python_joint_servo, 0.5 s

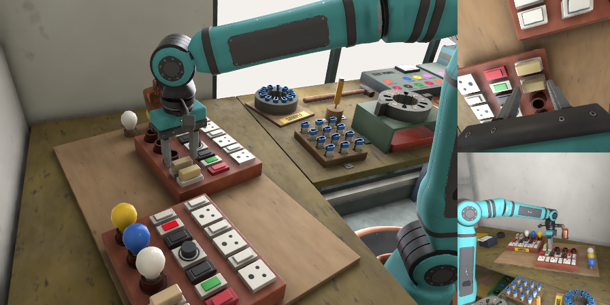R joints 18 5 101 0 74 53, 666 -202 96, 0 0 -100, 95 32 0, 53. Base. Camera 747 477 568, -23 -80 -56, -97 26 3
arm.servo_j([0.323, 0.084, 1.764, -0.001, 1.289, 0.928])
arm.gripper.move(0.053)
base.move(0.000, 0.000, 0.000)

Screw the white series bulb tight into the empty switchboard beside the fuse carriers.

arm.servo_j([0.411, 0.167, 1.600, 0.001, 1.372, 0.331])
arm.gripper.move(0.056)
